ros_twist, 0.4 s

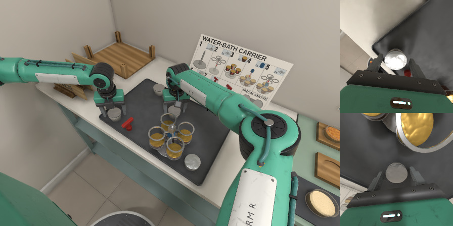R 657 92 47, 0 0 -100, -68 73 -1, 76. L 489 306 46, 0 0 -100, 69 -73 0, 76. Base. Camera 216 -126 628, 55 30 -77, 54 -84 6

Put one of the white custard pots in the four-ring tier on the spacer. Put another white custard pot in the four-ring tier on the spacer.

right_twist: {linear: {x: -0.001, y: -0.001, z: -0.002}, angular: {x: -0.01, y: 0.00, z: 0.00}}
right_gripper: {position: 0.054}
left_twist: {linear: {x: 0.000, y: 0.000, z: 0.001}, angular: {x: 0.00, y: 0.00, z: 0.00}}
left_gripper: {position: 0.054}
cmd_vel: {linear: {x: 0.000, y: 0.000}, angular: {z: 0.000}}
